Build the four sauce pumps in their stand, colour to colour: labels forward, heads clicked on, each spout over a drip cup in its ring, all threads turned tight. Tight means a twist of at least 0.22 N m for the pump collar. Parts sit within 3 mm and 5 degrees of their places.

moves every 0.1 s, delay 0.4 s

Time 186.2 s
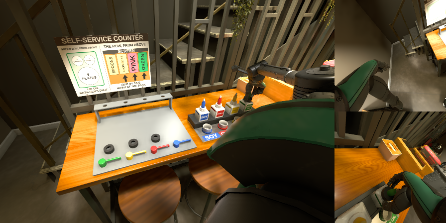C536 R609604426500600500562500579047t515516624i523578626m506578626r490540565l479539559e584539324 L373498219501600500571500430096t515512623i521394624m504394625r487393622l472396602e416502142 E455536

R499498501501486500500t500504500i500494500m500494500
Rt500499500i500494500m500499500
Rt500502499i500498499m500498499
Rt500510498i500497499m500496498r500500499l500500499
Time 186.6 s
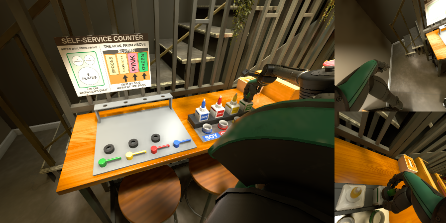C536 R609604426500600500507500600039t515519624i523573626m506574626r490540566l479539560e584540324 L373498219501600500571500430096t515512623i521394624m504394625r487393622l472396602e417502142 E455536

R501500499500504500500t501517497i499495499m500493498r500500497l500500497
R501500499500513500500t501522495i499491498m500490497l501500497
R500499500500520500500t502524494i499489497m500488496r500500497
R500499500500523499500i499488497r500500497l501501498
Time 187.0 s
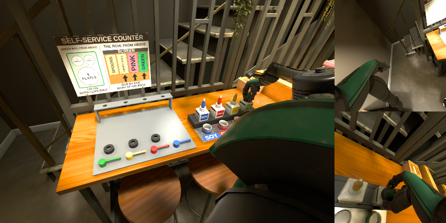C536 R608604427500600501500499600037t515519624i524570625m506571625r490540566l479539560e583540325 L373498219501600500571500430096t515512623i521394624m504394625r487393622l472396602e417502142 E455536

R499499500500524499500t502525494i498487497m500486496l500500498
R500499500501524500500t503526493m500486495r500500497l500500498
R500499500501524500500l500500498
R500499500500524500500t503527492m499486495r500501497l500501498
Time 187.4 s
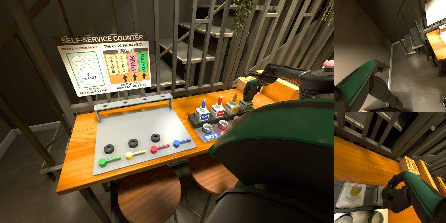C536 R609604426499600500516500599034t515521624i524569625m506571625r491540563l479539557e585539322 L373498219500600500571500430096t515512623i521394624m504394625r487393622l472396602e417502142 E455536

R500499500500524500500l500501498
R500500500500524500500r499501498l500501498
R500500500500523500500
R500499500500523500500i498486496m500485495r499501499l500501499
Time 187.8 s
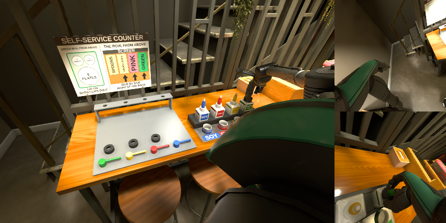C536 R609604426500600501549499587033t515521624i524569625m506571625r491540559l479540554e586537322 L373498219500600500571500430096t515512623i521394624m504394625r487393622l472396602e417502142 E455536

R500499500500524499500t504528492r500502499l500501499
R500500500500524499500t504530490i498485495m500484494
R500500500500520500500t505533489i498483495m500482493
R500500499500511500500
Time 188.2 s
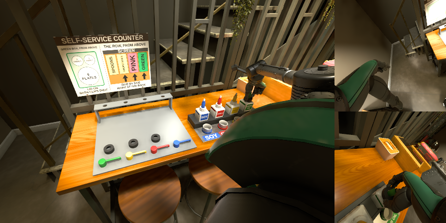C536 R609604427500600501576500565033t515522624i524569626m505571625r490541557l479541552e582540326 L373498219500600500571500430096t515512623i521394624m504394625r487393622l472396602e417502142 E455536

hold
R500499499t508534488
hold
Rt505521495i498490498m500489497
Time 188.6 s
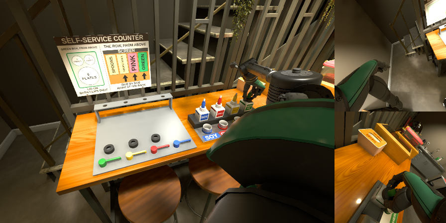C536 R609604427500600501594500535033t512522624i524568625m506571625r490543556l478542551e571544333 L373498219500600500571500430096t515512623i521394624m504394625r487393622l472396602e417502142 E455536

Rt501503500i500498500m500498500
Rt500499500i500501500m500501500
Rt500499500
Rt500499499i500502499m500502499
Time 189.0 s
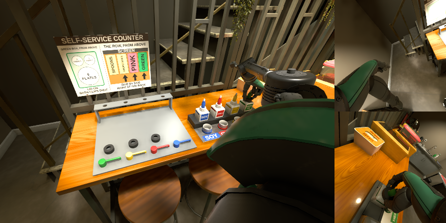C536 R609604426500600501594499534032t512522624i525568625m506571625r490543556l478542551e571544333 L373498219500600500571500430096t515512623i521394624m504394625r487393622l472396602e416502142 E455536

R500500500t500498500i500502500m500502500
Rt501494500i499508500m500506500r500499502l500499502
Rt502496500m500505500r500499504
Rt502498500m500502500r500497505l501498506
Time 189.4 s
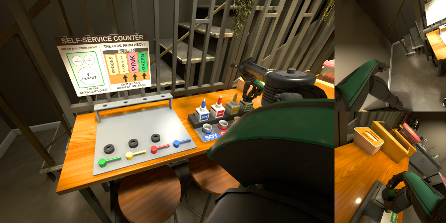C536 R609604426501600501594499534037t512519624i525570626m506573626r490543556l478542551e571544333 L373498219501600500571500430096t515512623i521394624m504394625r487393622l472396602e417502142 E455536

Rt502501500r500499506l500499503
R500500500500495500500
R500500500500484500500r500501503l501499503
R501499499500472500500r500500502
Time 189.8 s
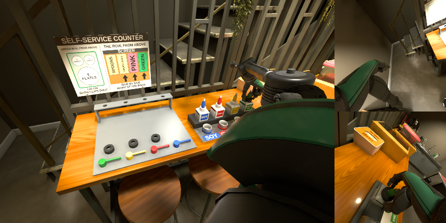C536 R609604426501600501594499534048t513514624i524578625m506578626r490541560l478541554e571544333 L373498219501600500571500430096t515512623i521394624m504394625r487393622l472396602e417502142 E455536

R501499499499462501500r500500502
R500499499499458501500t500504500i500495500m500495500l500500502
R500499500500462500500t500505500l500500501
R500499500501472500500i500495500m500494500
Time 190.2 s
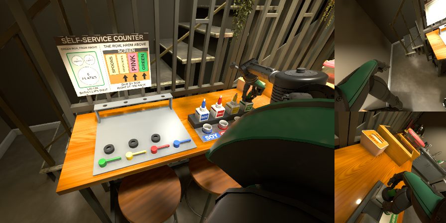C536 R609604426501600501587499549047t514516624i524578625m506578626r490541564l479539557e575543331 L373498219501600500571500430096t515512623i521394624m504394625r487393622l472396602e417502142 E455536

R500499501501486501500t500504500i500495500m500494500
Rt500499500i500495500m500499500
R499500500500500500500i500495500
Rt500501500i500499500m500498499
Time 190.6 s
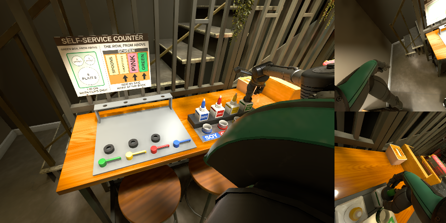C536 R609604427501600500549499587039t515519624i524574625m506573626r490541566l479539559e585537323 L373498219500600500571500430096t515512623i521394624m504394625r487393622l472396602e416502142 E455536

Rt501508499i499498499m500495498
R500500500500502500500t501514498i499496499m500493498r500500497l500500497
R500500500500508500500t501518496i499493498m500491497l501500497
R500499500500513500500t502522495i499490498m500489497r500500497
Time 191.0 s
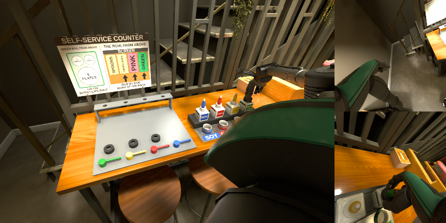C536 R609604427500600501542499591038t515518624i524569626m506572626r490541566l479539559e586537322 L373498219501600500571500430096t515512623i521394624m504394625r487393622l472396602e417502142 E455536

R500499500500515500500t502524494i499488497m500487496r500500497l501501498
R500499500500515500500t503525493m499486495l500500498
R500500500500515500500t505529491i498487496m499484494r500500497l500500498
R500500499500516500500t508532490i497486496m499482493r500500497l500500498
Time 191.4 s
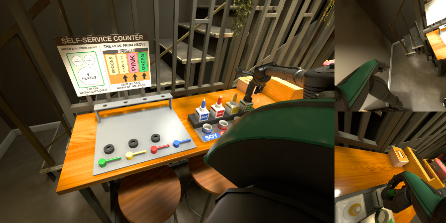C536 R609604427500600501549499587034t515521624i524569625m506571625r490541563l479539557e586537322 L373498219500600500571500430096t515512623i521394624m504394625r487393622l472396602e417502142 E455536

R501499499500516500500t509533489m499481493l500501498
R501499499500514500500t511533489r500501497l500501498
R501500499500511500500l500501498
R501500499500507499500t513533489
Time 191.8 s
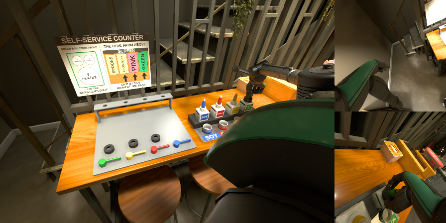C536 R608604427500600501567499574033t510521624i524567625m507571625r490540560l479539554e584538324 L373498219501600500571500430096t515512623i521394624m504394625r487393622l472396602e417502142 E455536

R500499499500498500500r499501499l500501499
hold
Rt514533489i497485495r499501499
hold
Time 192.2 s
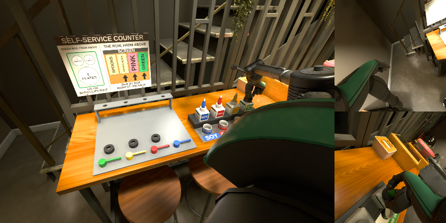C536 R609604427501600501579499561032t509522624i524567625m507571626r491541557l479541552e581540327 L373498219501600500571500430096t515512623i521394624m504394625r487393622l472396602e417502142 E455536

hold
Rt510522494i498490497m499487495
Rt502505499i499498499m500497499
Rt500499500i500501500m500501500
Rt500499500i500502500m500501500
